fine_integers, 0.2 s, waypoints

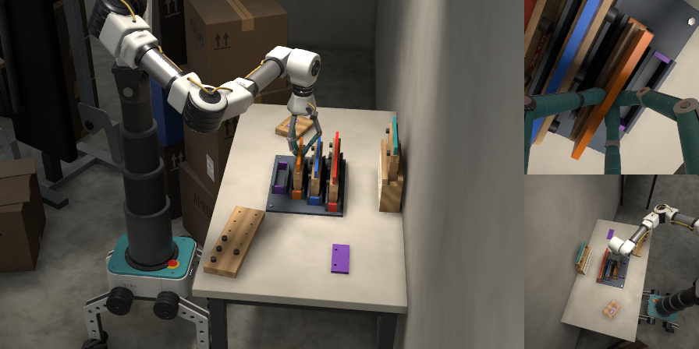R 537 -132 125, -3 -1 -100, -100 0 3, 4, tips 0 -13 199, 5 4 199, -4 4 199. Base. Camera 671 -2066 1381, -10 82 -57, 99 13 0
53661,-13243,12451,21971,-22046,-237,414,0,-1344,19919,507,376,19923,-416,382,19937,0,0,0

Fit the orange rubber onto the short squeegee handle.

53655,-13217,12034,21988,-22037,-241,0,0,-335,19624,-617,-415,19434,751,-422,19455,-6,-2,1
